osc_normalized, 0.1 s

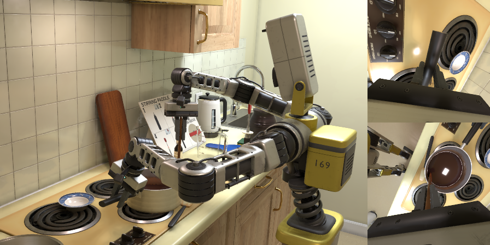R 416 130 249, -7 9 -99, 71 71 2, 9. L 465 402 93, 41 4 -91, 91 2 41, 23. Base. Camera -375 1341 673, 52 -81 -25, -83 -55 4

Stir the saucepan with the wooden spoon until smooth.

[0.008, 0.014, -0.006, 0.023, -0.024, 0.001, 1.00, 0.000, 0.000, 0.000, 0.000, 0.000, 0.000, 0.69, 0.000, 0.000, 0.000]
